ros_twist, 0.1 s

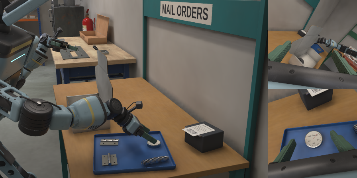R 723 -150 853, 75 18 -64, 23 -97 0, 93. L 287 413 1130, 72 -69 -7, -64 -70 32, 110. Base. Camera 652 -1312 1421, 0 95 -30, 100 -1 -1

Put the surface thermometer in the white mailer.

right_twist: {linear: {x: 0.049, y: 0.018, z: -0.080}, angular: {x: 0.00, y: 0.00, z: 0.00}}
right_gripper: {position: 0.080}
left_twist: {linear: {x: 0.000, y: 0.000, z: 0.000}, angular: {x: 0.00, y: 0.00, z: 0.00}}
left_gripper: {position: 0.110}
cmd_vel: {linear: {x: 0.000, y: 0.000}, angular: {z: 0.00}}
